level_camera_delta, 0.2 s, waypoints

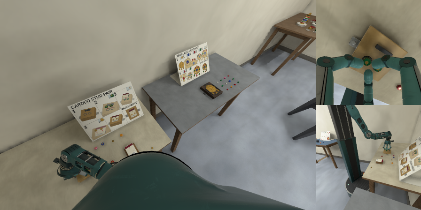R -457 808 101, -1 100 0, 79 1 62, 19, tips 0 -20 136, 14 8 136, -14 8 136. Base. Camera 852, 0 81 59, 100 0 0

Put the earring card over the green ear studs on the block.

R512478506504498509525t500487502i513508502m486508502 B501500500
